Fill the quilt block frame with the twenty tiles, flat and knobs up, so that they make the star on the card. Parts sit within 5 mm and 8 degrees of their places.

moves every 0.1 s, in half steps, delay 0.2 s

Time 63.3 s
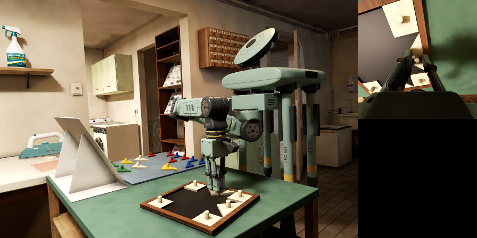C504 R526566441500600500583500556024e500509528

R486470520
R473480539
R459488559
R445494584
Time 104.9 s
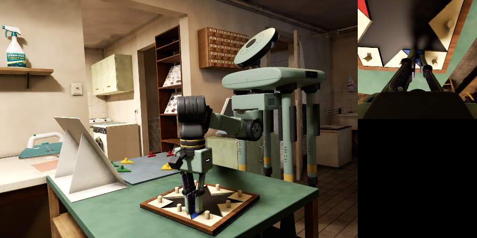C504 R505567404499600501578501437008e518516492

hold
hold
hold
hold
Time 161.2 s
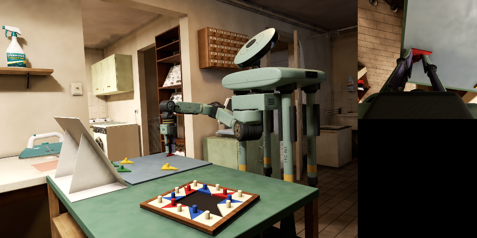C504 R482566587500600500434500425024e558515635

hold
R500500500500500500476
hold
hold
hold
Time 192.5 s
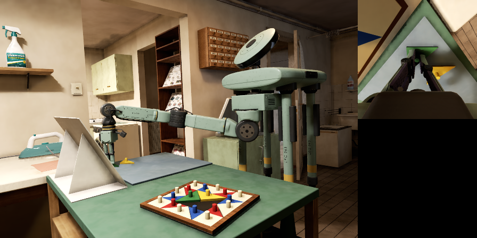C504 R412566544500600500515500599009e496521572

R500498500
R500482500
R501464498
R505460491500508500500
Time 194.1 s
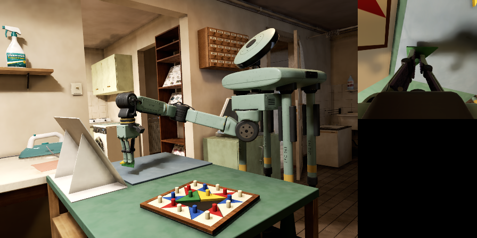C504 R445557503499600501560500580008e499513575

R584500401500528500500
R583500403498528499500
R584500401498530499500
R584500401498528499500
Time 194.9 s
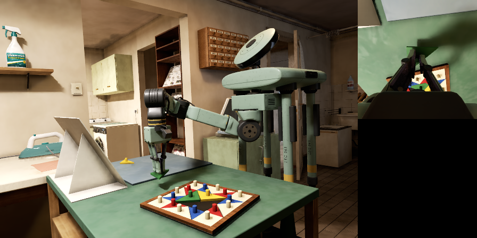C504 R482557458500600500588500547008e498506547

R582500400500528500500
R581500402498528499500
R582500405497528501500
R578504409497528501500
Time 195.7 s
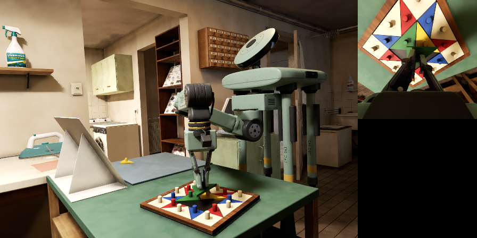C504 R513558421501600501599499510008e508505513

R507502494498504499500
hold
hold
hold
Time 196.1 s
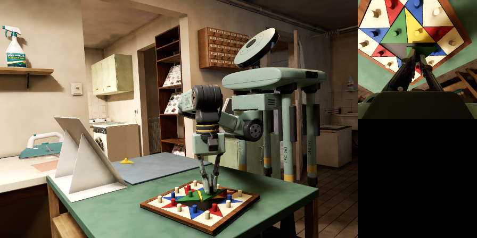C504 R517559417500600500600500503008e510506507

hold
R500500500
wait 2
R502510501500496500500
R501520503500494500500
R501526503500494500500
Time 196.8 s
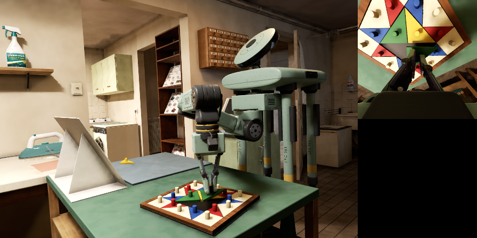C504 R517559417501600500600499504008e510506507

R499524502
R500520500
R500516500
R502512501
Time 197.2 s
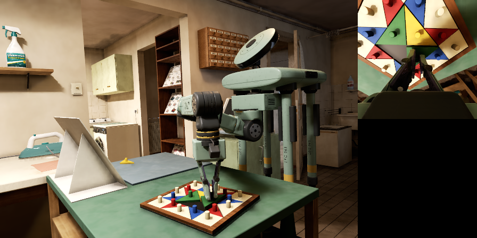C504 R517565418501600500600499507008e509508508

R502508501
R502504501
hold
hold
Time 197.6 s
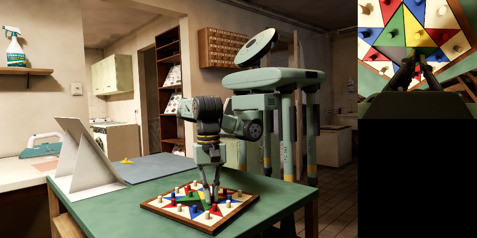C504 R517566418500600500600500507008e509509508

hold
R501502498500500500515
hold
hold
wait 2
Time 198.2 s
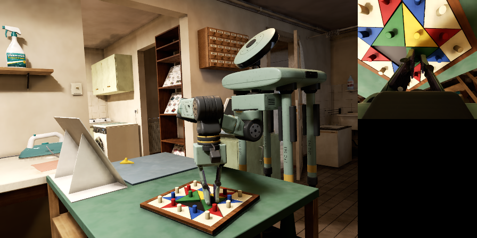C504 R517567417500600500600500507017e509509507

hold
R500490500
R500472500
R498464506
R493466514500496500500
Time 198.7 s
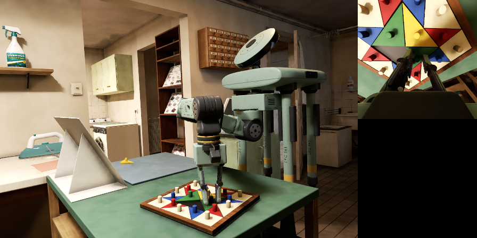C504 R517565418501600500600499507024e509508507

R480476531500494500500
R467484550500494500500
R450492573500494500500
R439496590500492500500
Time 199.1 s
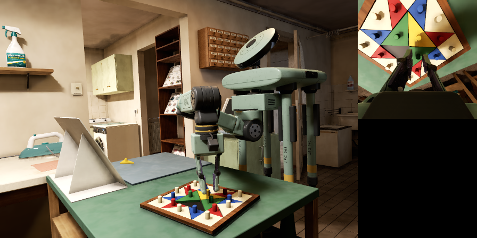C504 R516559421500600500600500509024e508505511

R432498603502492501500e461514601
R428498608502494501500e464522604
R428500608503494499500
R428500608503492499500
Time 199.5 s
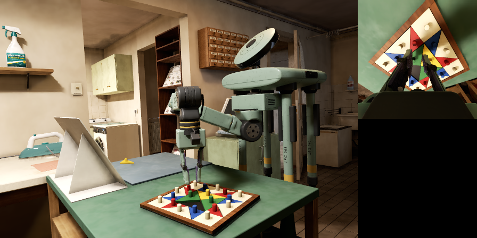C504 R504558439500600499599500514024e501505529

R431502607501492498500
R431502607500494500500
R429500606502494501500
R428500608502492501500
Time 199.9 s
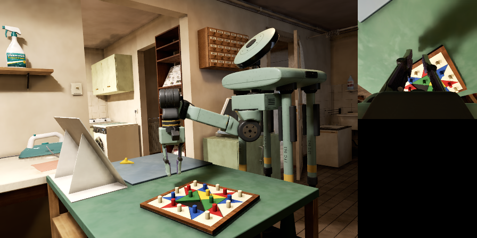C504 R489558462500600499598500520024e497508552

R431500607502492501500
R431500607502494501500e518500577
R428500608503494499500e521498570
R428500608501494498500e521504565
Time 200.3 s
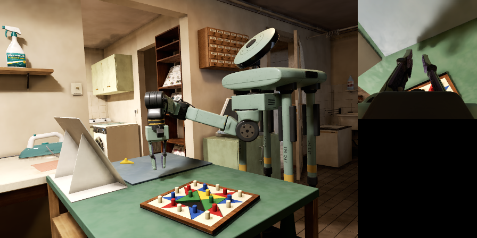C504 R474558485500600499597501525024e499510571

R429502606500492500500
R428500610501492503500
R428500608502494501500
R429500606502494501500
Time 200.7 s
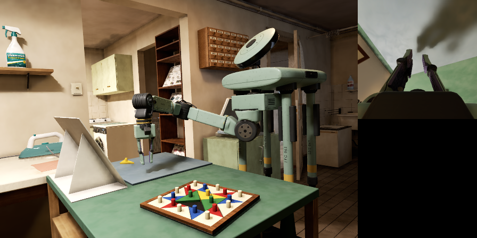C504 R459558507500600499596500530024e503511585

R429500606502494501500
R430500608502492501500
R431502605500492500500
R437506596499494502500
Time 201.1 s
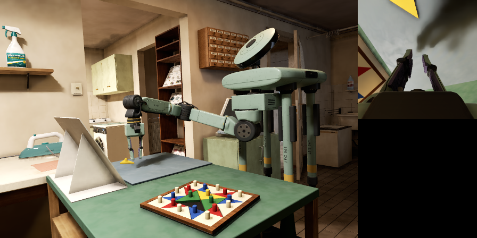C504 R444558530500600500594500534024e506513594

R447510581501494503500
R461512560501494503500
R475510533
R489504513
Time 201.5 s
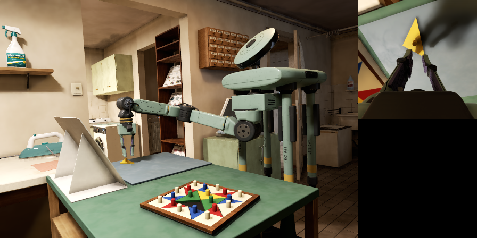C504 R430559553500600499592500540024e507516596

hold
hold
hold
hold
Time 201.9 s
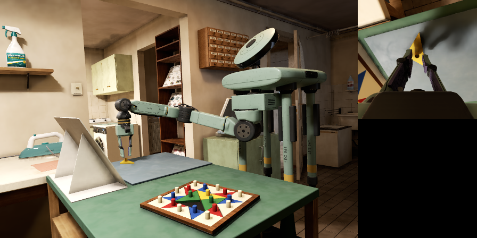C504 R428560556500600500591501541024e507517596

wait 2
R500514500
R500526500
R500530500
R501524498
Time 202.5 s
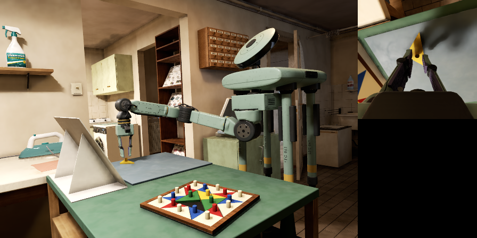C504 R428561556499600500591501540024e507517596

hold
hold
hold
R500500500500500500476
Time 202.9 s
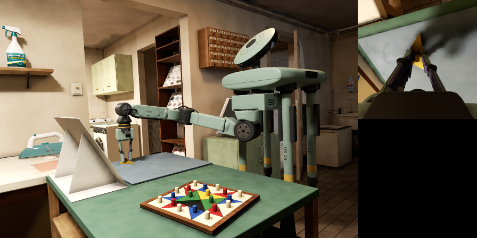C504 R428566555499600500591501540024e507519597

hold
hold
hold
hold
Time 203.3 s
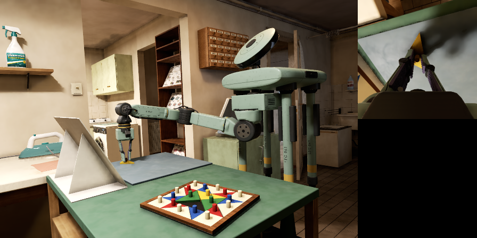C504 R428566555499600500591501540013e507519597

hold
hold
hold
R500490500
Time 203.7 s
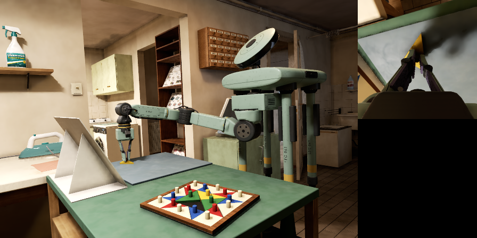C504 R428566555499600500591501540009e507519597

R500472500
R503460497500504500500
R509464488500512500500
R516474469500524500500
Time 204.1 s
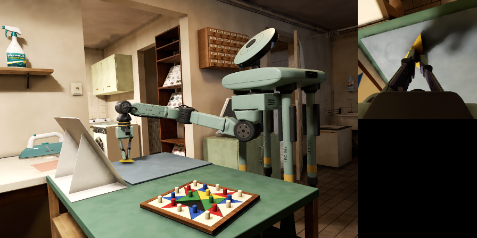C504 R428562555499600500592501540009e507518597

R528482448501538498500
R540490425501550498500
R551496408500558500500
R558498396500564500500
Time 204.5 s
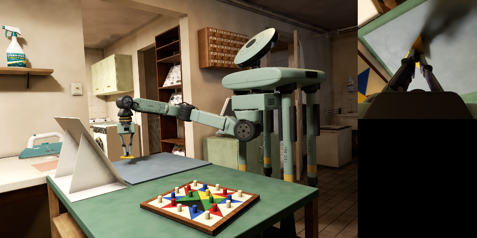C504 R432557547500600500598500520009e507514595

R558498394498564499500
R561500392498564499500
R561500392498566499500
R559500392498566499500
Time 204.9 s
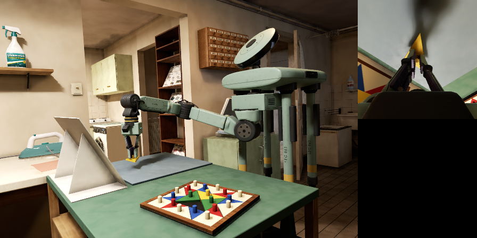C504 R444557525499600501597501474009e506511591

R559500392498566499500
R558500394498566499500
R562500391498568499500e484490434
R559500392500566500500e480504428
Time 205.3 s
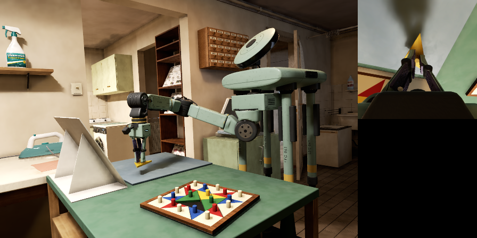C504 R458557499500600500569500428009e503505578

R558500394500564500500e483500425
R559498392498566499500e489496421
R559498392498566499500e488508417
R559500392498566499500e492506412
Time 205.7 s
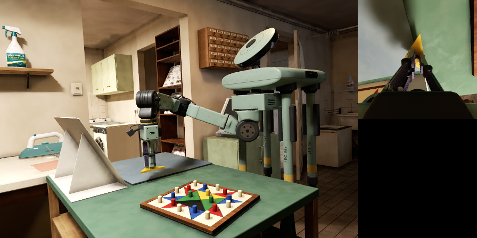C504 R469557479500600501534501406009e500505566

R559502392500566500500e504494410
R560500394499566502500
R560500394497566501500e512500404
R559498392497566501500e513514400
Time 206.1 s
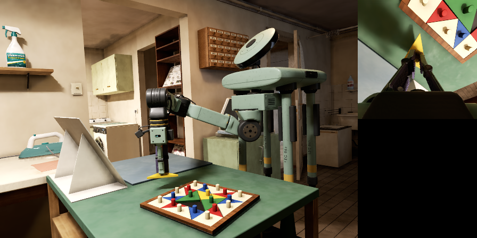C504 R482557456500600501486501401009e499504547

R558500394500564500500e522512399
R557502397500562500500e532504401
R556506401499560502500
R544510420497548501500
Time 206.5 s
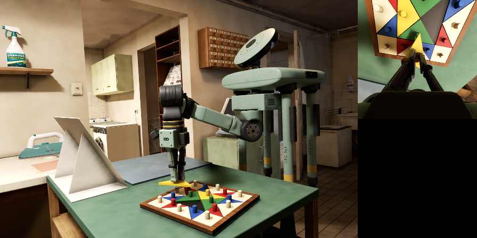C504 R495557433501600501442501419009e502505525

R532510442497534501500
R518510464497522501500
hold
R501500498500502500500
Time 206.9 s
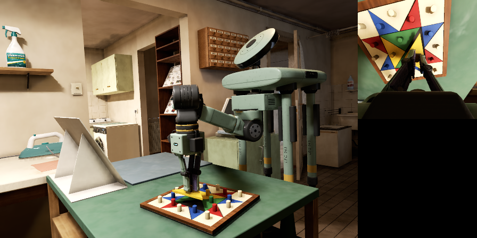C504 R504559417500600500419500442009e510507507

R499498502
hold
hold
hold
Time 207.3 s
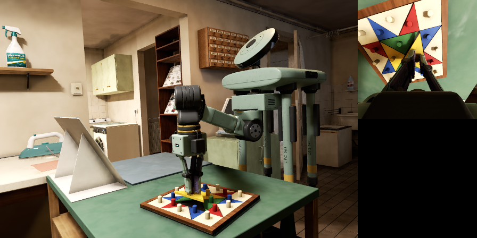C504 R504559417500600500418500443009e510507506

hold
R500510500500498500500
R501520498
R500526500500498500500
R502524501
R500522500
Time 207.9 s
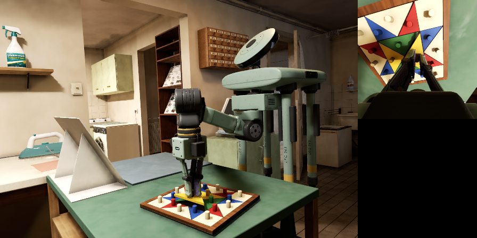C504 R504562417500600500419500442009e510508506

R500518500
R500512500
R500506500
R500502500
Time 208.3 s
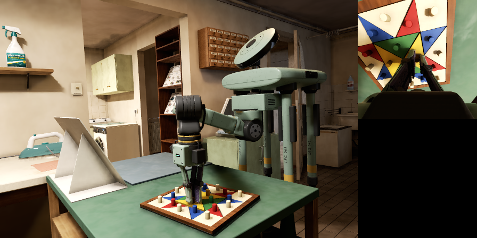C504 R504566417500600500419500442009e509509507

hold
hold
R500502500500500500525
hold
R500500500
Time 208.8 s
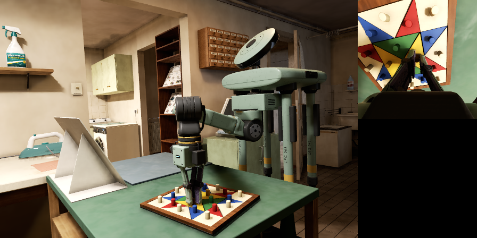C504 R504566417500600500419500442009e509510507

hold
hold
hold
R500488500
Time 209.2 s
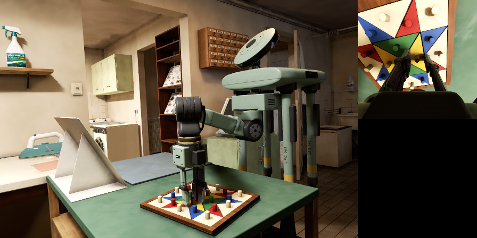C504 R504567417500600500419500442034e509510507

R500466500
R500448504
R497444514
R491444535
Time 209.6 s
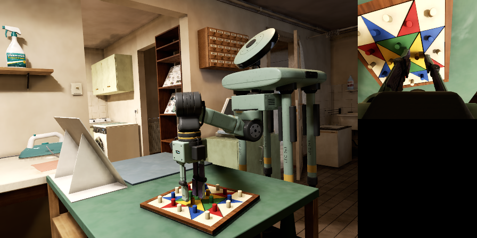C504 R504562417500600500419500442034e509508507

R487444559
R481444580
R476444600
R474446610e471484600
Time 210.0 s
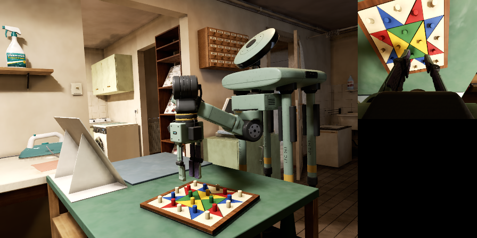C504 R502550426499600500419499442034e509502513

R474444616e473496603
R473460614
R475486608
R478504594
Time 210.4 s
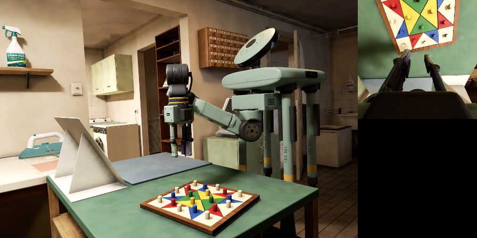C504 R497538449499600499419499442034e503497535

R485512569
R491510541
R496506518
R499502504
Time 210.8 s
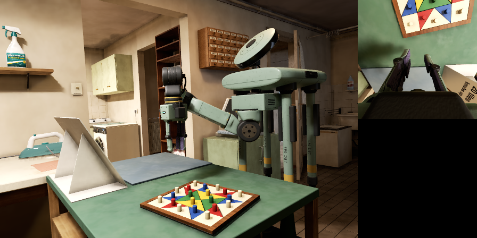C504 R493539467499600499419499442034e502497556

hold
R500500500
hold
hold
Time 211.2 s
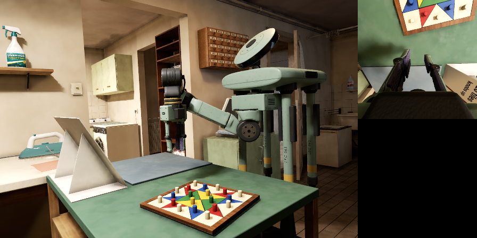C504 R493539468500600500419500442034e502497556

hold
hold
hold
hold
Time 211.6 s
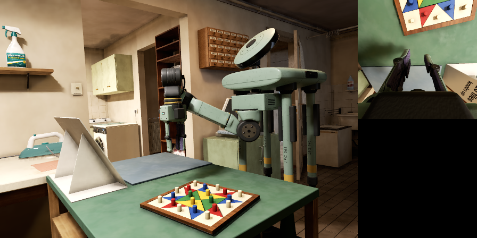C504 R493539468500600500419500442034e502497556

hold
hold
hold
hold
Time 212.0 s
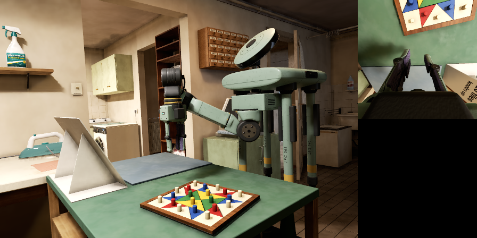C504 R493539468500600500419500442034e502497556

done
